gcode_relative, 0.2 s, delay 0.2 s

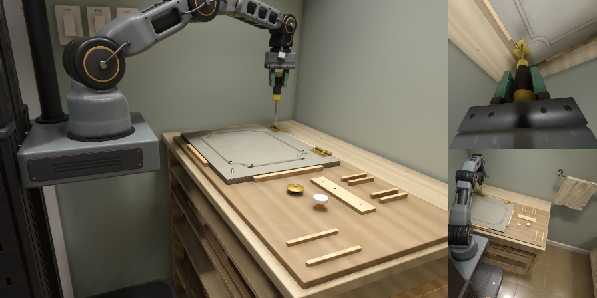R 652 167 203, -1 0 -100, -95 31 0, 32. Base. Camera 50 -822 362, 35 87 -33, 93 -37 1

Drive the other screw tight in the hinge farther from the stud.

G91 G1 X0.9 Y-0.4 Z1.9 A-0.1 B-0.2 C-17.7 S1.2
